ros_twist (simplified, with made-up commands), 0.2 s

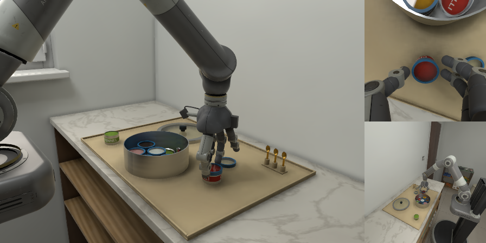R 577 -106 921, 1 0 -100, 93 38 1, 64, tips 0 -44 176, 30 41 178, 0 43 178, -30 120 161. Base. Camera 25 -630 1300, 61 73 -32, 77 -64 1

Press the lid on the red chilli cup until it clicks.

twist: {linear: {x: 0.000, y: 0.000, z: 0.014}, angular: {x: 0.00, y: 0.00, z: 0.00}}
gripper: {position: 0.064}
thumb: {thumb_x: 0.000, thumb_y: 0.000, thumb_z: 0.000}
index: {index_x: 0.000, index_y: 0.000, index_z: 0.000}
middle: {middle_x: 0.000, middle_y: 0.000, middle_z: 0.000}
ring: {ring_x: 0.000, ring_y: 0.005, ring_z: -0.006}
cmd_vel: {linear: {x: 0.000, y: 0.000}, angular: {z: 0.00}}
